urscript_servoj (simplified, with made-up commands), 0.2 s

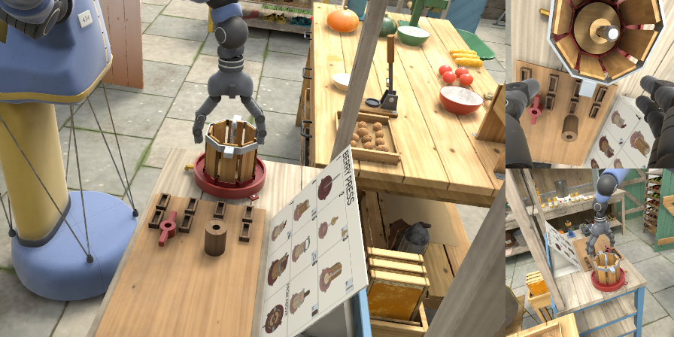R joints -28 132 23 115 -64 22 129, 669 -480 1049, 7 -7 -100, 98 19 5, 134, tips 0 -79 177, 15 77 178, -15 78 179. Torso joints 625. Base. Camera 730 -1518 1689, 1 82 -58, 99 6 10
servoj([-0.4879, 2.2978, 0.4061, 2.0109, -1.1105, 0.3763, 2.2577])
rq_move(30)
set_thumb([0.000, -0.079, 0.177])
set_index([0.015, 0.077, 0.178])
set_middle([-0.015, 0.078, 0.179])
set_torso([0.625])
set_base([0.000, 0.000, 0.0000])

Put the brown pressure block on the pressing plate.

servoj([-0.4373, 2.2460, 0.3143, 2.0093, -1.1004, 0.2854, 1.9999])
rq_move(56)
set_thumb([0.000, -0.073, 0.176])
set_index([0.015, 0.066, 0.178])
set_middle([-0.015, 0.067, 0.178])
set_base([0.000, 0.000, 0.0002])
